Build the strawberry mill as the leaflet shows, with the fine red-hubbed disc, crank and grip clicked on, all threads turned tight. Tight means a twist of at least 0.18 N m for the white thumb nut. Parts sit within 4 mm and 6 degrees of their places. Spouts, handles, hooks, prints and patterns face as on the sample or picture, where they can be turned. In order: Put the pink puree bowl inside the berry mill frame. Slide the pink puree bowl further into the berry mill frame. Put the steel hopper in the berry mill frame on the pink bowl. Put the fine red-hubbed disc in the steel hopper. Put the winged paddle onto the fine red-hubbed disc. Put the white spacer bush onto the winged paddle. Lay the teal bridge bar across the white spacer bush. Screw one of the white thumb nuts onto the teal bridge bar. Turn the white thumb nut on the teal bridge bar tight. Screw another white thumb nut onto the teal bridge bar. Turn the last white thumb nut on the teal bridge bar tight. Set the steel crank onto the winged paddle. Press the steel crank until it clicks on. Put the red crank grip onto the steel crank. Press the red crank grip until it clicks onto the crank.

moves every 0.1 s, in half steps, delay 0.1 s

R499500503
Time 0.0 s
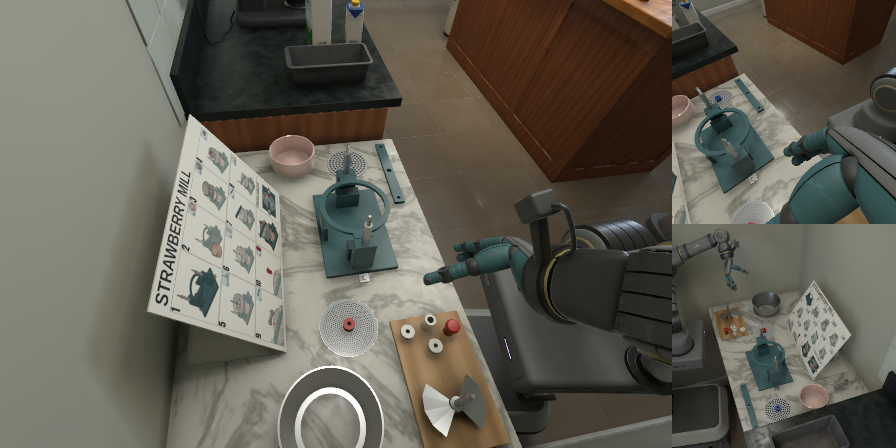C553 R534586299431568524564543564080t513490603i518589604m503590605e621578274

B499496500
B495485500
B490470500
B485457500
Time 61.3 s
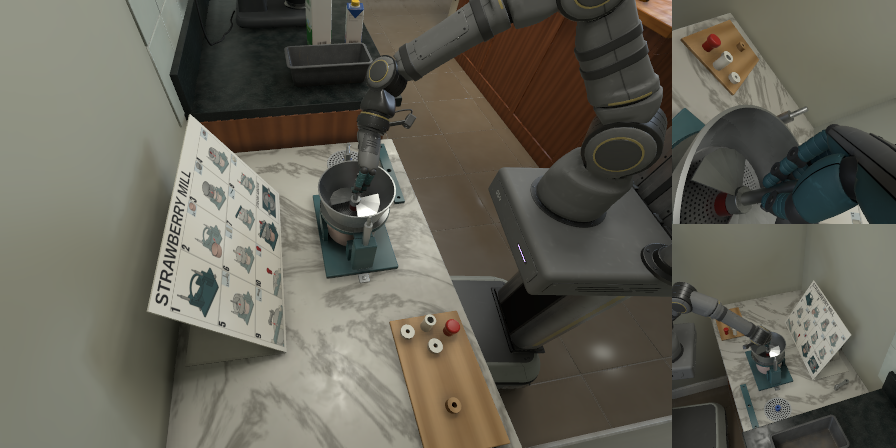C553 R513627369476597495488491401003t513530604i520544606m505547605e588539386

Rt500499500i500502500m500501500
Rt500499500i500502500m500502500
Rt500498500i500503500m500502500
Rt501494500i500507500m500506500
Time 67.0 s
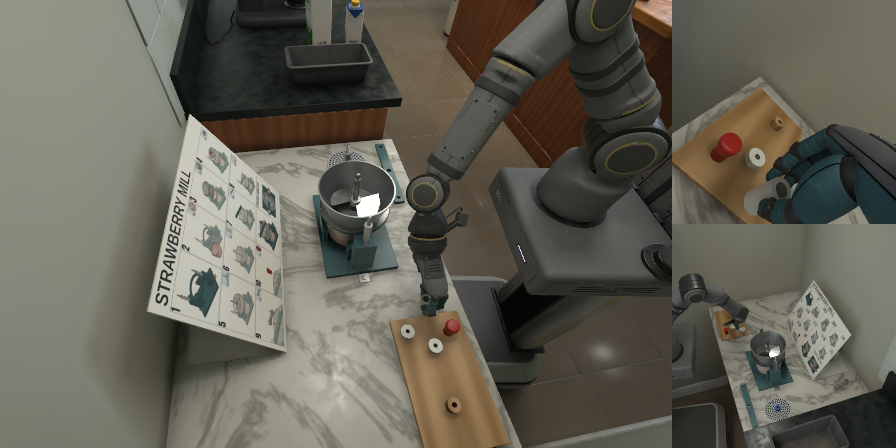C553 R544642316500600494505494400013t513524604i520549605m505552605e583538371

R452404582500530500500
R451406585500530500500
R452408587500532500500
R450412588500532500500
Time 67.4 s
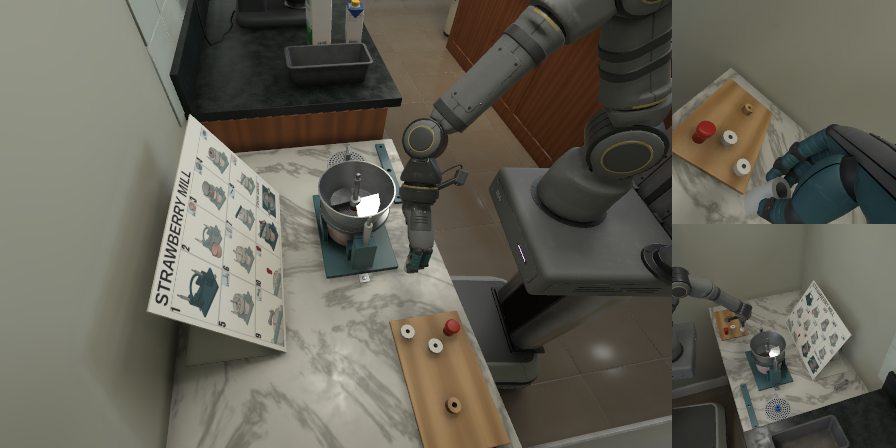C553 R536628328499600494490494401013t513524604i520549605m505552605e592532372

R447414591500532500500
R446418594500534500500
R445422597499534498500
R443428600500536500500
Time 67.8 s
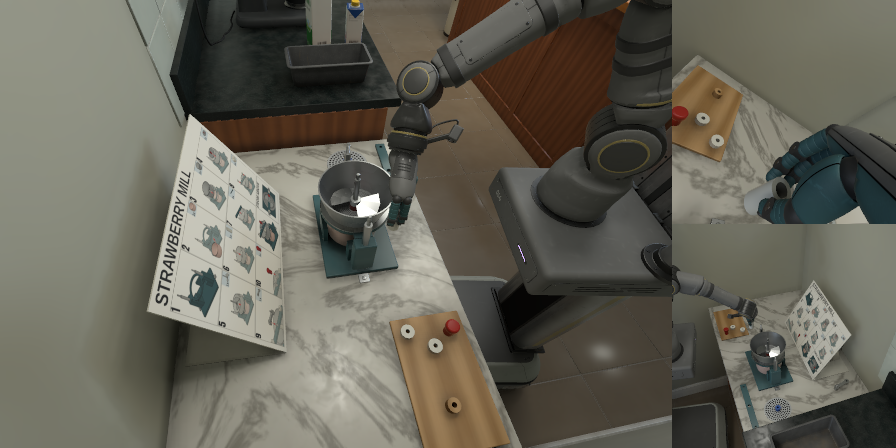C553 R528614343498600494471494404013t513524604i520549605m505552605e599529372

R441440601500536500500
R440456604502538499500
R446476594502534499500
R454498579500528500500
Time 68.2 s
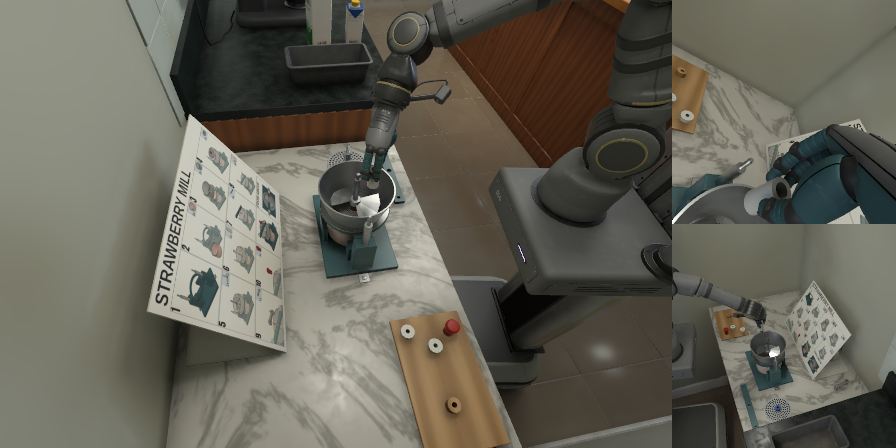C553 R518605359498600495452494413013t513524604i520549605m505552605e600529374

R468510556500520500500
R482518531
R493516513
R499510503501502502500
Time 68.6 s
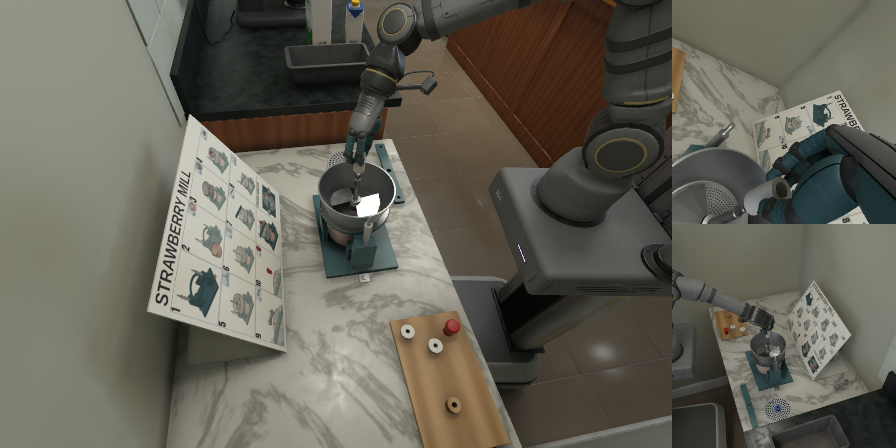C553 R513606368497600495442495418013t513524604i520549605m505552605e597531378

hold
hold
hold
R500502500501500502500
R502504499504500503500
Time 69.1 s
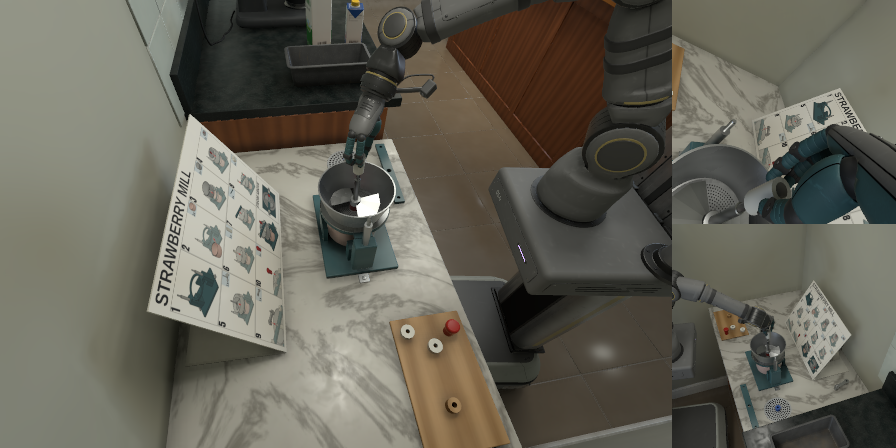C553 R513607369497600496442495419013t513524604i520549605m505552605e597531378

R502512499
R502518499
R500524500
R500526500
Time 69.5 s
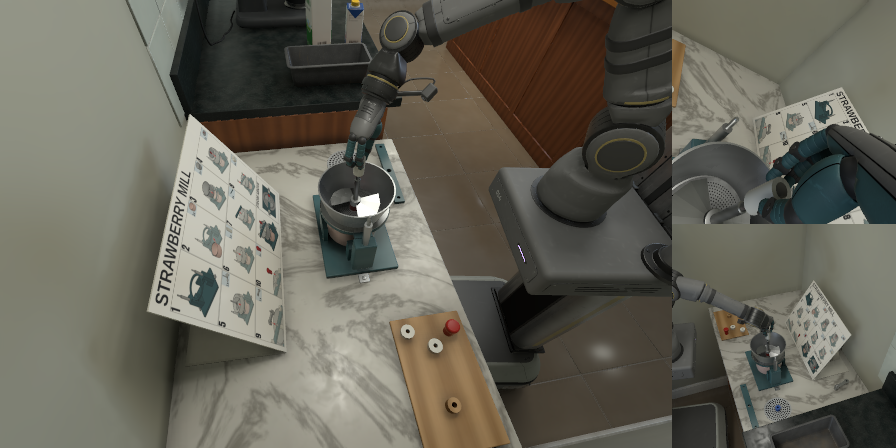C553 R513609368496600497442495419013t513524604i520549605m505552605e597531378

R500526500
R500522500
hold
R499506503
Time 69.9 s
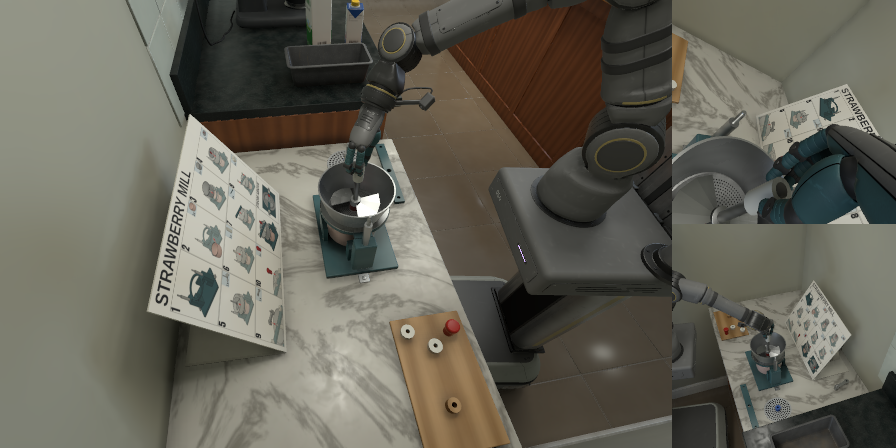C553 R513613368496600497442495419013t513524604i520549605m505552605e596532379

hold
hold
R500500500
hold
R500506500
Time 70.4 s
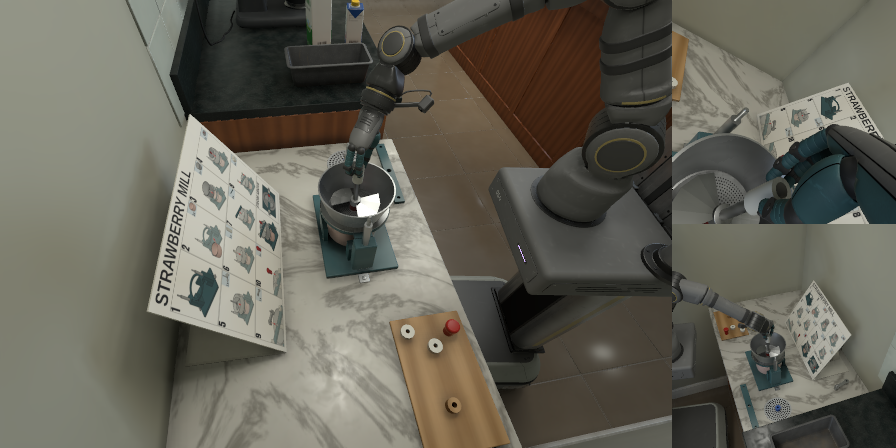C553 R513614368496600497442495419013t513524604i520549605m505552605e596532379

R500518500
R500534500
R500548500
R499556503
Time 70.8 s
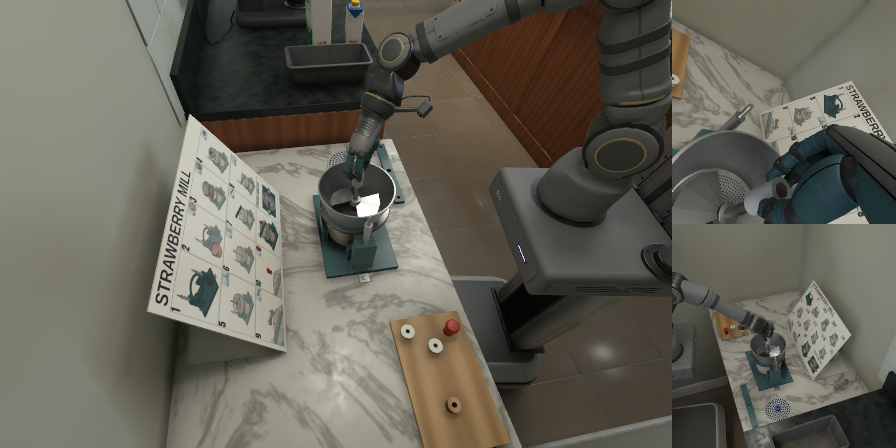C553 R513617368496600497442495419013t513524604i520549605m505552605e595533379

R499558503e478518509
R501550502
R500536500
R500520500t500507498i499497499m500496498
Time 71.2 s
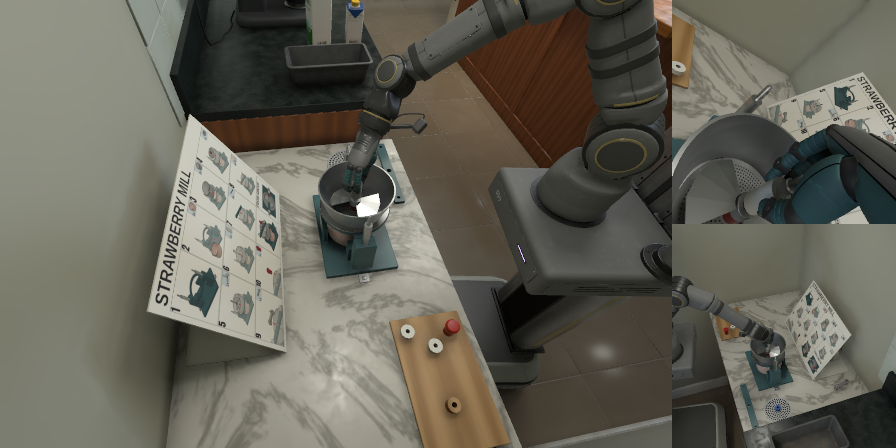C553 R513627368496600497442495419013t513524604i520549605m505552605e591536381

Rt500499500i500499500m500499500
R498504501501502502500i500501500m500501500
Rt500499500i500502500m500502500
Rt500499500i500503500m500503500
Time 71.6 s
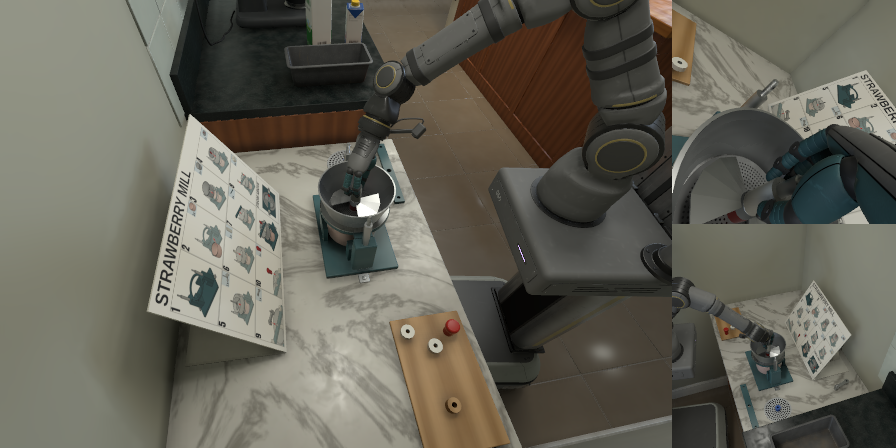C553 R513628368495600498441495419017t512522605i521551605m505553606e590536382

R500500500t500498500i500503500m500503500
Rt500493500i500510500m500508500
Rt500494500
Rt500497500
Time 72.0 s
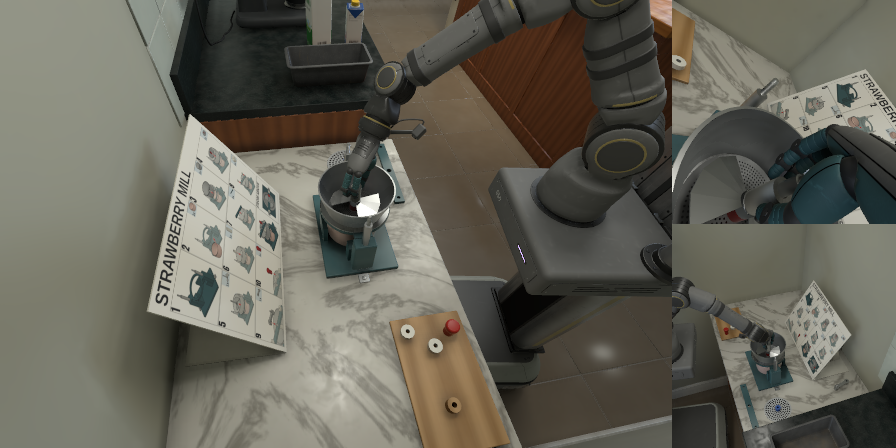C553 R513628368495600498441495419026t512519605i521557606m505558606e590536382

hold
R500496500
R500486500m501500500
R500468500t500498500i500502500m501502500
R501442502t500496500i499504500m500504500
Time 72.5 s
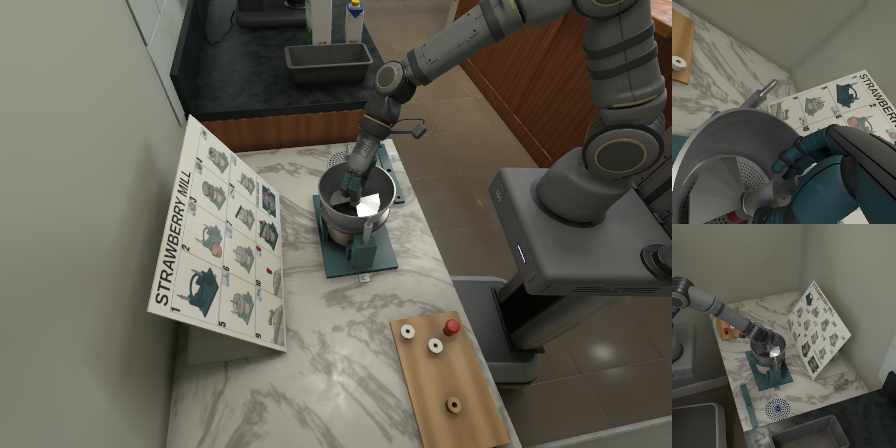C553 R513628368495600498441495419032t512517604i521562605m505562606e590536382

R502418508500502500500
R512414525501510497500i500502500
R524424544501518497500
R537450566501528497500
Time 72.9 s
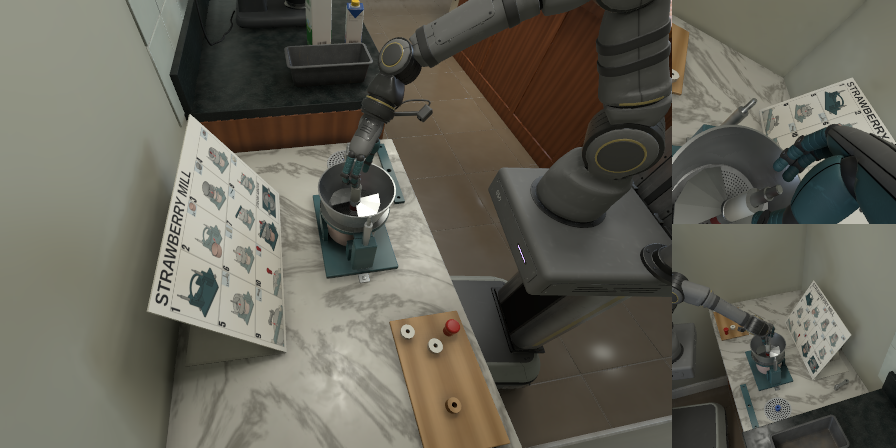C553 R514615370495600498439496421039t512513604i520565605m505565606e598531378

R545476582503536496500
R551510593502540495500
R553536597502542495500
R553562597502542495500
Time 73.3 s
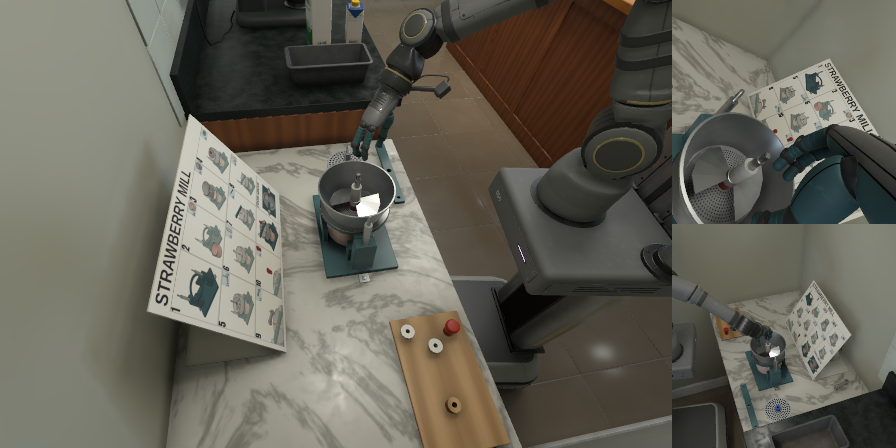C553 R520611382496600500426497432039t512513604i520565605m505566606e603528376

R551576593502540495500
R548588588502538495500
R546594584502536495500
R544600579502534495500
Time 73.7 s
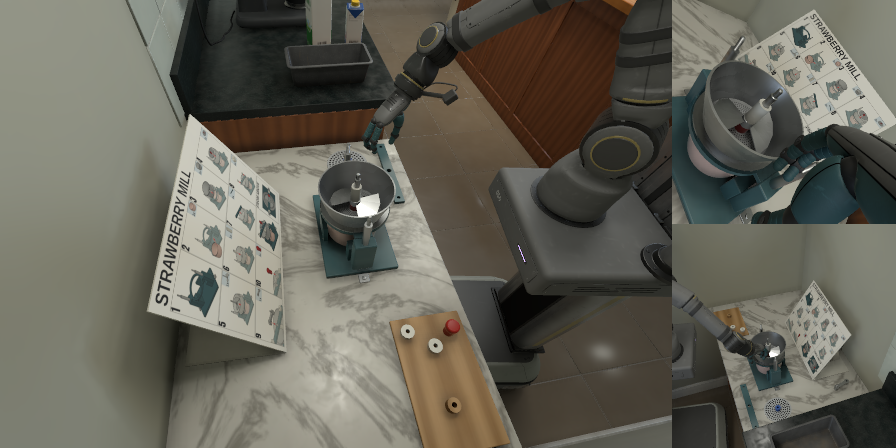C553 R529622398499600501413500452039t512513604i520565605m505566606e604529380

R543602577500534496500
R541604573501532497500
R539604570501532497500
R536600563501528497500
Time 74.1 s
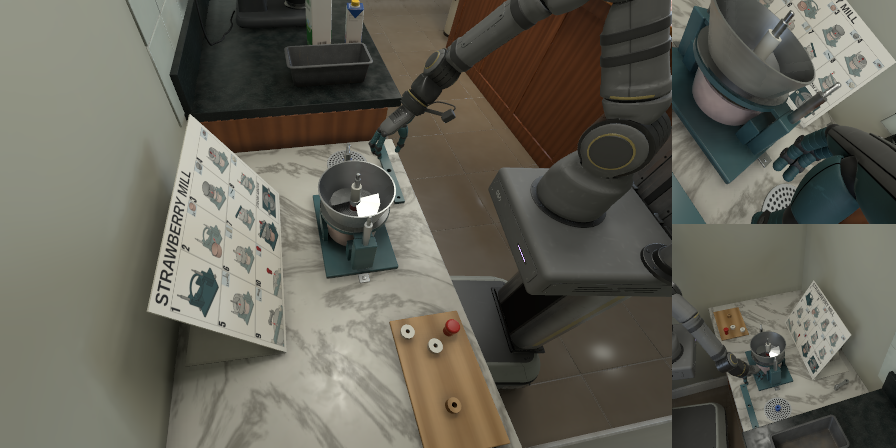C553 R536639411502600501405502470039t512513604i520565605m505566606e601534390

R530592552501524497500
R521572537501516497500
R512552521
R504530509
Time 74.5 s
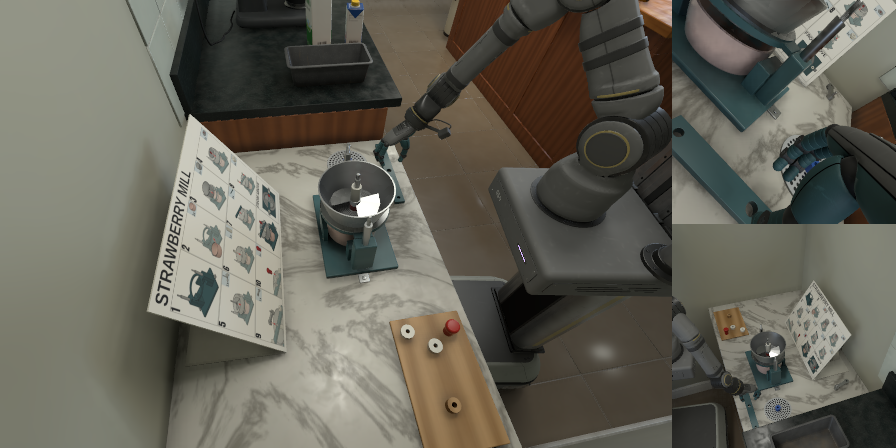C553 R542655420503600500401503484039t512513604i520565605m505566606e599542401

hold
hold
hold
hold
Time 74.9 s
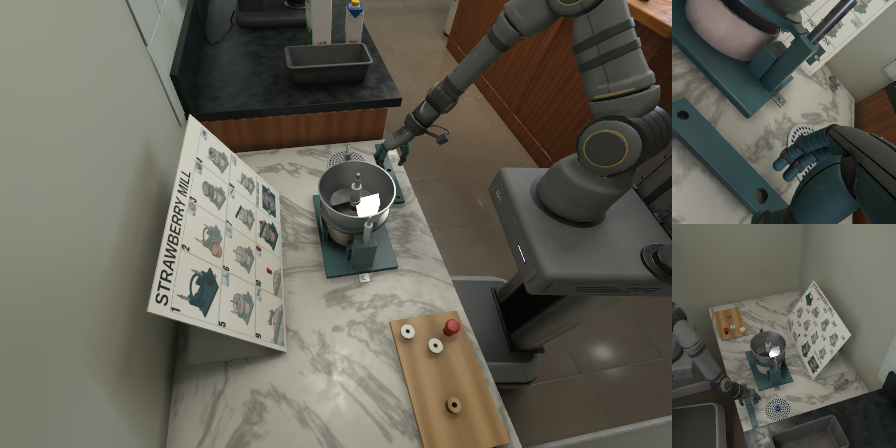C553 R542659421504600501401504485039t512513604i520565605m505566606e599544403

R498504501500502500500
R498512501
R496522500
R496528500t501504500i500497500m500497500
R496528500500502500500t501506500i500495500m500494500
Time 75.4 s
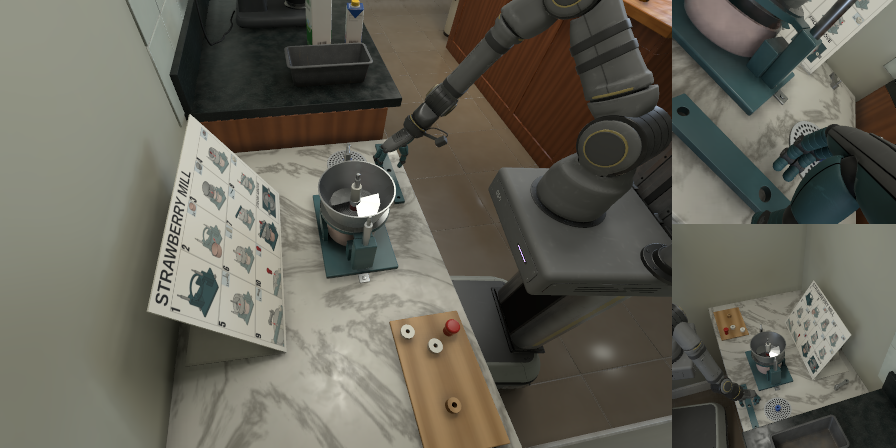C553 R542661421504600501401504486039t512513604i520565605m505566606e598546404

R497522499i500495500
Rt500505500i500494500m500494500
R500506500t500504500i500494500m500494500
Rt500504500i500494500m500494500
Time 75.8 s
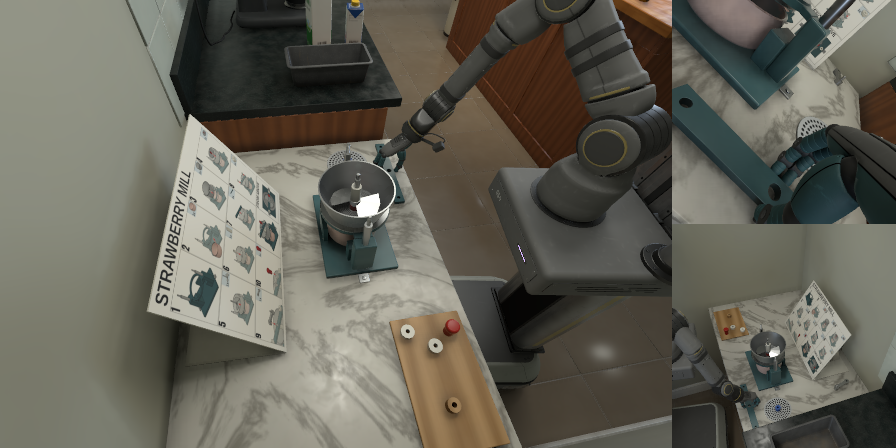C553 R542665421504600500401504487027t513519605i520559606m505559606e598549407

Rt500502499i500498499m500498499
Rt500509498i499496499m500496498
Rt501515496i499494498m500494497
Rt501517495i499493498m500493497
Ri499492498m500492498
Rm500492497
